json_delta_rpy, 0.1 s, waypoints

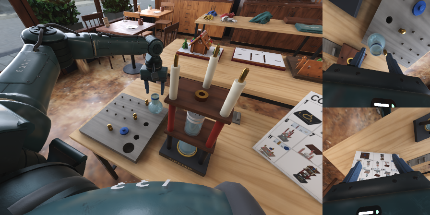R 338 -349 1105, -1 1 -100, 21 98 1, 88. L 534 290 889, 1 0 -100, -32 95 0, 60. Base. Head 27 45. Camera 102 37 1274, 63 32 -70, 45 -89 0

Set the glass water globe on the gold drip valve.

{"right": {"position": {"x": 0.1, "y": -0.1, "z": -0.7}, "rotation": {"roll": -0.1, "pitch": -0.1, "yaw": 0.3}}, "left": {"position": {"x": 0.9, "y": 0.3, "z": -23.1}, "rotation": {"roll": -0.5, "pitch": 0.2, "yaw": 0.2}}, "base": {"forward": 0.2, "left": 0.2, "turn_left": 0.0}, "head": {"pan": -0.5, "tilt": 0.1}}
